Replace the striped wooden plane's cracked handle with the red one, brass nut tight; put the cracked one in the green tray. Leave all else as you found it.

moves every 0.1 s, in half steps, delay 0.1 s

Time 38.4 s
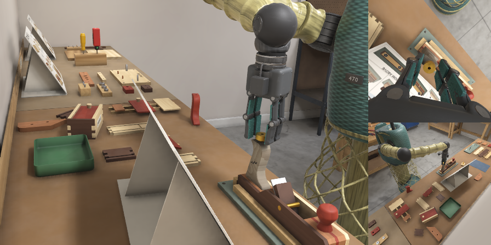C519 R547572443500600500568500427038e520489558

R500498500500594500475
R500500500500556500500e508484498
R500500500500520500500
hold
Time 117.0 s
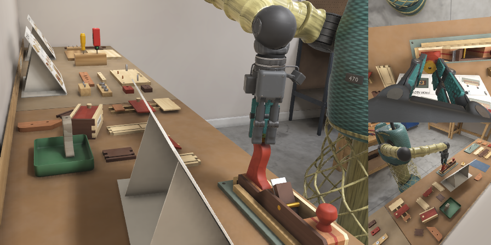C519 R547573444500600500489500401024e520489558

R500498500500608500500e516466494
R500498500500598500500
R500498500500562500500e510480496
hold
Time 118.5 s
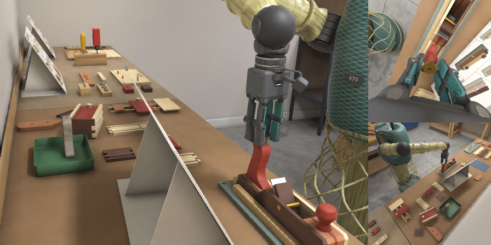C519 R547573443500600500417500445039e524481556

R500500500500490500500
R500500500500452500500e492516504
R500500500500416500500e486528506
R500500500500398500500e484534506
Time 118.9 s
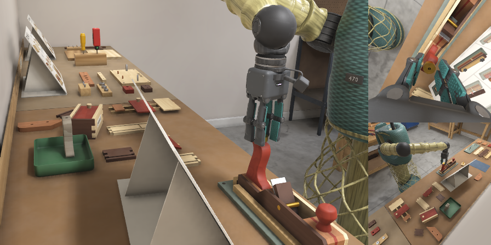C519 R547573443500600500426500433038e524482557

R500500500500406500475e486530506
R502500500500442500500
R502500500
hold
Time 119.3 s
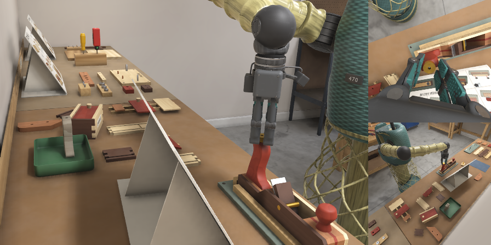C519 R547573444500600500479500402027e521488557

R502498500500500500500
hold
R502498500500508500500
R502498500500538500500e504490498
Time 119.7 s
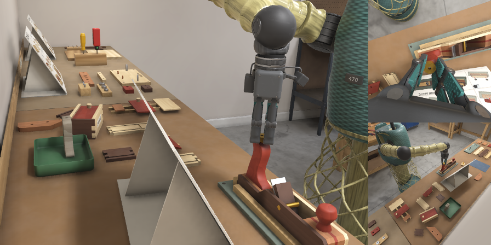C519 R547573444500600500479500402023e521488558

R502498500500564500500
R502498498500548500500e506486498
hold
hold
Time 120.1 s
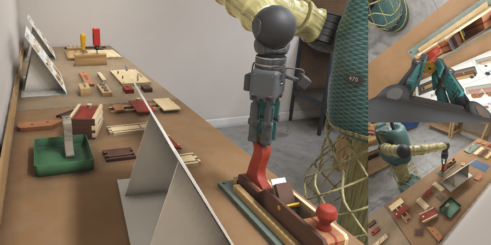C519 R547573444500600500451500413023e522485557

R500498500500510500500
R502498500500546500500e506486500
R502498500500582500500e512474496
R500500500500568500500
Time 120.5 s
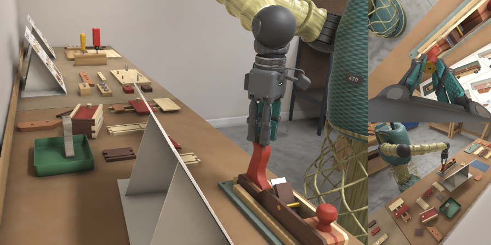C519 R547573444500600500434500425026e523484557

R500500500500532500500
R500500502500510500500
hold
R500498500500502500532
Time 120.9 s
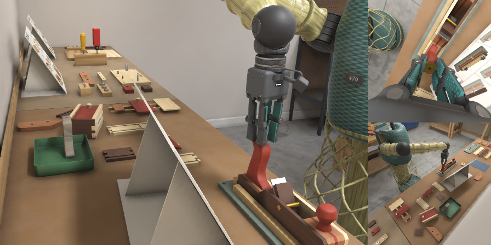C519 R547573444500600500419500442024e524481556

hold
hold
hold
hold
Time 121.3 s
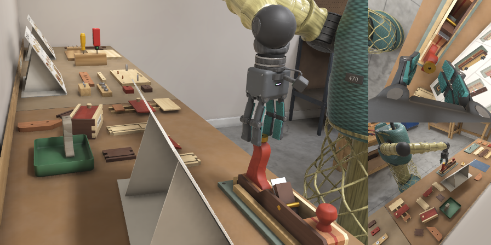C519 R547572444500600500418500442056e524481556

R502494500
R504484500
R512468504e504486506
R522456508e506478512
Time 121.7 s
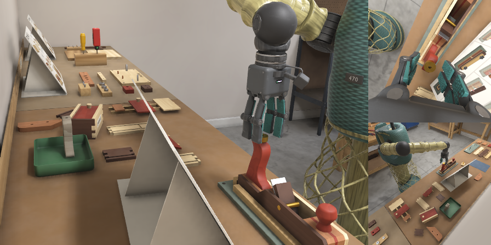C519 R548570444500600500418500442056e525480557

R536442514e512468514
R546434518e516460516
R552438520e516460514
R550448518e514464512
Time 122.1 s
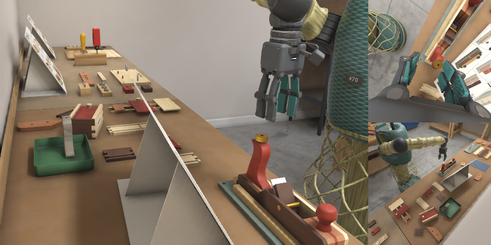C519 R556558447500600500418500442056e527473560

R540464514e512474508
R526474508e508484504
R516488504e504494502
R506496502e502498500
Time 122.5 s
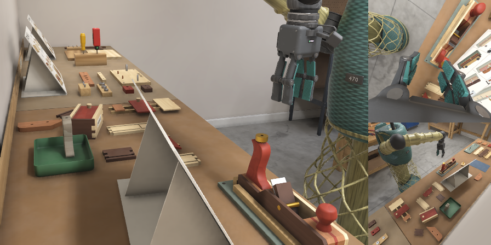C519 R563550450500600500418500442056e529467562

hold
hold
hold
hold
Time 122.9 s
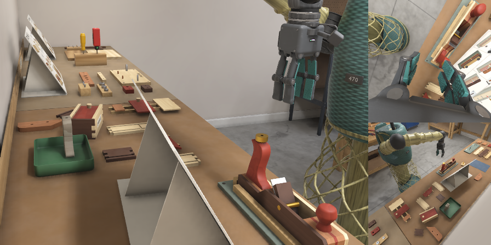C519 R563550450500600500418500442056e530467562

hold
hold
hold
hold
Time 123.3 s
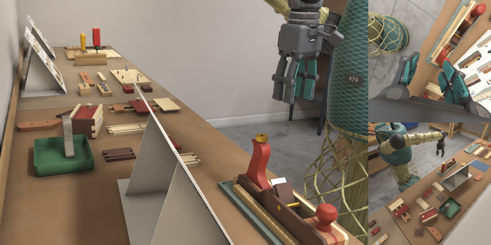C519 R563550450500600500418500442056e530467562

hold
hold
hold
hold
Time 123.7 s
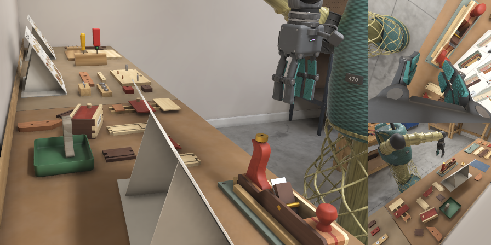C519 R563550450500600500418500442056e530467562

done
